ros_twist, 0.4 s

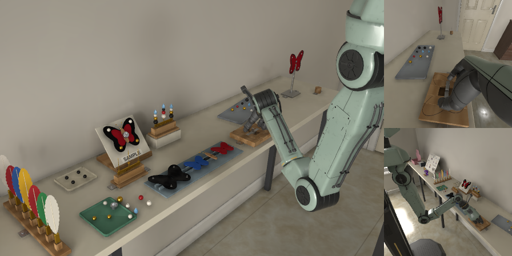R 546 -278 45, 54 -6 -84, -14 -99 -2, 39, tips 19 16 149, 20 96 150, 8 52 90, -13 49 80. Base. Camera -185 848 694, 62 -65 -45, -71 -70 3

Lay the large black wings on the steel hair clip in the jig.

twist: {linear: {x: -0.003, y: 0.085, z: 0.053}, angular: {x: -0.07, y: 0.07, z: 0.25}}
gripper: {position: 0.039}
thumb: {thumb_x: 0.000, thumb_y: 0.000, thumb_z: 0.000}
index: {index_x: 0.000, index_y: 0.000, index_z: 0.000}
middle: {middle_x: 0.000, middle_y: 0.000, middle_z: 0.000}
ring: {ring_x: 0.000, ring_y: 0.000, ring_z: 0.000}
cmd_vel: {linear: {x: 0.000, y: 0.000}, angular: {z: 0.000}}
